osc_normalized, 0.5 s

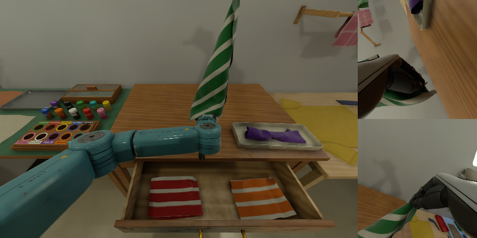R 614 -134 1329, 33 -17 -93, 83 -41 38, 0, tips 13 49 124, 21 48 125, 2 50 127. L 600 -77 941, 76 47 -44, -53 85 -2, 0, tips 16 -44 125, 22 -53 126, 3 -45 125. Base. Head 0 42. Camera 177 0 1307, 74 0 -67, 0 -100 0

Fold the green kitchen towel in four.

[0.009, -0.029, -0.222, 0.115, -0.041, 0.138, 1.00, 0.000, 0.000, 0.000, 0.000, 0.000, 0.000, 0.000, 0.000, 0.000, -0.007, 0.197, 0.202, -0.154, 0.322, -0.242, 1.00, 0.000, 0.000, 0.000, 0.000, 0.000, 0.000, 0.000, 0.000, 0.000, 0.000, 0.000, 0.000, 0.000, 0.000]
